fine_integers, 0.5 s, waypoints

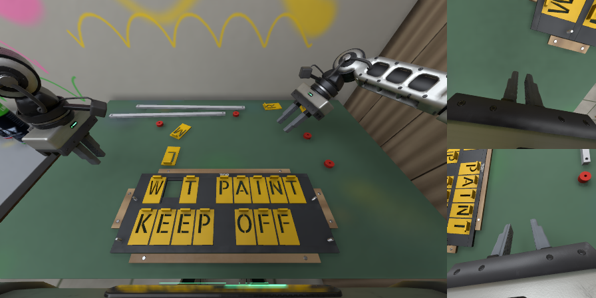R 493 -200 75, -15 59 -79, 97 25 0, 35. L 351 327 89, 0 0 -100, -100 0 0, 14. Base. Head 0 50. Camera 117 0 395, 65 0 -76, 0 -100 0
49338,-20049,7529,-15778,-20279,-5364,3503,35085,32744,8930,22199,-22202,24,1402,0,0,0,-15,8682

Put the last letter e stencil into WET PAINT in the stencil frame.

62448,-29085,7109,-25181,-10093,-9574,3502,35119,32745,8942,22151,-22155,77,1402,-53,1,0,-15,8677
